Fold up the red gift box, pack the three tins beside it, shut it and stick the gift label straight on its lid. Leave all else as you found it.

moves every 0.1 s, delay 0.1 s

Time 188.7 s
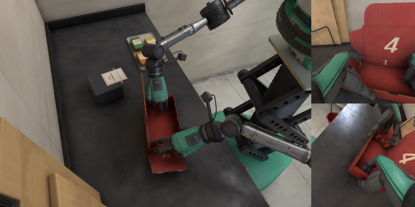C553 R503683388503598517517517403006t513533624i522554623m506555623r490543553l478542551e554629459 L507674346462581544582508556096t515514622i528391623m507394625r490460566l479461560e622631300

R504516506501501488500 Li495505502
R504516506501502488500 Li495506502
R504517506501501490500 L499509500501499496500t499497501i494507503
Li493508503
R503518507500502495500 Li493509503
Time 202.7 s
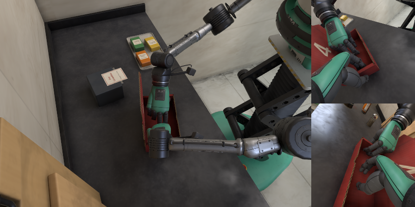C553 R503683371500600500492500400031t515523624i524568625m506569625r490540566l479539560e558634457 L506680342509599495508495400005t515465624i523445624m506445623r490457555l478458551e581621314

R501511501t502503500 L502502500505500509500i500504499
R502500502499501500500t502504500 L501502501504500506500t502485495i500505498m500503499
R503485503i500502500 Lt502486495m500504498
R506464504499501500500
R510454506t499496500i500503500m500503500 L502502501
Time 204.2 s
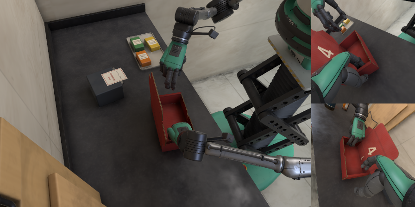C553 R514657402499600500454499411062t515508625i524585625m506585625r490540566l479539560e568638489 L520680344500600500518500402006t515464623i524443624m506443624r490457556l478458551e602623300

R490496541500514499500 Lt500501500i500498500m500498500
R488497540500513499500 Lt500501500i500498500m500498500
R486497540500513500500 L500499500t500502500i500497500m500497500
R485498539501514500500 L500495500t500507500i500493500m500493500r500501502l500501501
R484500539501514500500 L501485500t500508501i500492501m500493501r500502504l500502504
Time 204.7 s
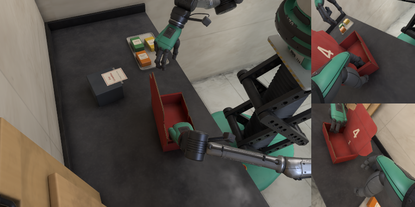C553 R508655423500600500433500426062t515508625i524585625m506585625r490540566l479539560e574636502 L521680344500600500518500402014t515467623i524439624m507438624r490457556l478458551e602623300

R482500538500514500500 L503476500t500505501i500496501m500496501r500503505l501503504
R481501538500514500500 L506465501t500505501i500496501m500496502r500501506l501501505
R480502537500514500500 L509461500500499500500i500497500m500496501
R478504536500515500500 L509471494500496500500t500508500i500491500m500491500r500500504l500500503
R476505534500515500500 L508482486500491499500t500513500i500487500m500487500
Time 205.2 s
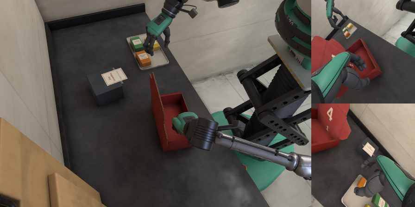C553 R497656443500600499416500446062t515508625i524585625m506585625r490540566l479539560e578634509 L524664343499600500521500402031t515476625i524430625m507430625r490459564l478460557e606617295

R474508530501513500500 L509485478500487499500t500512500i500488500m500489500r500500502l500500502
R473510526501510500500 L511482473500484500500m500493500
R476510518 L513480472501483500500r500500501l501500501
R481508511500502501500 L513480472500483500500
R490505505 L513480473500483500500
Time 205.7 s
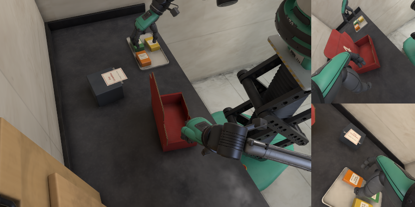C553 R484661455501600500409500459062t515508625i524585625m506585625r490540566l479539560e576633508 L530654329499600500547500412055t515488625i524418625m507418625r490460566l479461559e619605287

L513481475500484499500
L511484479500486500500
L508488485500490500500
L504494492500495500500
L501498497
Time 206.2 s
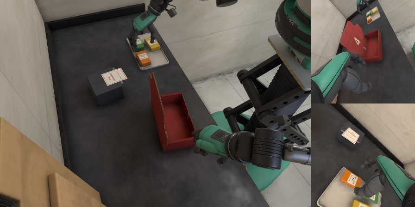C553 R484661455500600500409500459062t515508625i524585625m506585625r490540566l479539560e576633508 L535647320500600500565500424055t515488625i524418625m507418625r490460566l479461559e630591284

hold
hold
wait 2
L501500500
L502500500
hold
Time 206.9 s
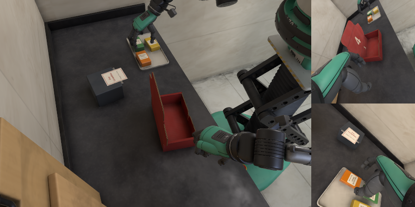C553 R484661455500600500409500459062t515508625i524585625m506585625r490540566l479539560e576633508 L535647320500600500565500424055t515488625i524418625m507418625r490460566l479461559e630590284

hold
R499502500
R497515501
R496529501
R497535501500501500500
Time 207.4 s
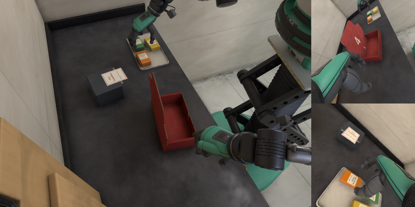C553 R483665455500600500409500459062t515508625i524585625m506585625r490540566l479539560e577634507 L535647320500600500565500424055t515488625i524418625m507418625r490460566l479461559e630590284

R499532501
R500524500
R500518500
R500511500
R500507500t500503500i500497500m500497500
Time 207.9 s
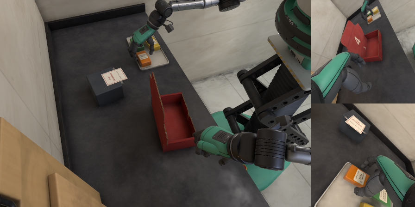C553 R482679456500600500408500460062t515508625i524585625m506585625r490540566l479539560e579637505 L535647320500600500565500424055t515488625i524418625m507418625r490460566l479461559e630590284

R500503500t500508500i500491500m500492500
Rt500512500i500488500m500488500
Rt500502500i500498500m500496500
Rt500505500i500498500m500498500r500500499l500500499
Rt501511498i499496499m500497499r500500497l500500497
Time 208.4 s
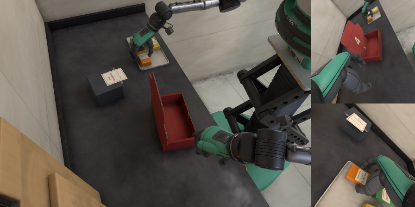C553 R482680456500600500408500460047t515515625i524577625m506577625r490540566l479539560e579638505 L535647320500600500565500424055t515488625i524418625m507418625r490460566l479461559e630590284

Rt501518497i499491499m500492498
Rr500500497l501500497
R500498500t501516497i499489499m500490498r500500497l501501497
R500492500
R502485499t501517497r500500497l500500498
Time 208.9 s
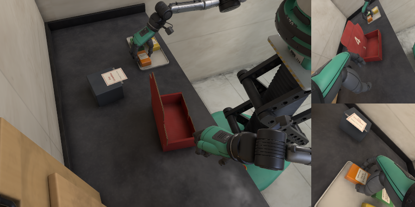C553 R482679456500600500408500460043t515518624i523575626m507576625r491540561l479540555e579637505 L535647320500600500565500424055t515488625i524418625m507418625r490460566l479461559e630590284

R509481496r500500497l500500498
R518479490
R526477478500498500500i500491498r499501498l500501498
R531476467500494500500
R531478458500486499500
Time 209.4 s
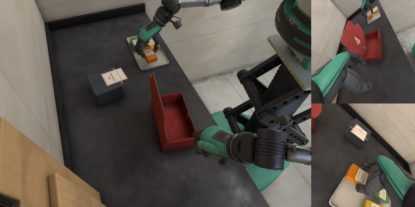C553 R492668447499600500410499457043t515517624i524575625m507575625r490541558l479541552e581637507 L535647320500600500565500424055t515488625i524418625m507418625r490460566l479461559e630590284

R529482453501479499500m499492498r500501499l500501499
R525484450500476499500
R524487448500477499500
R522488447500478500500r500501499
R521490446499478500500
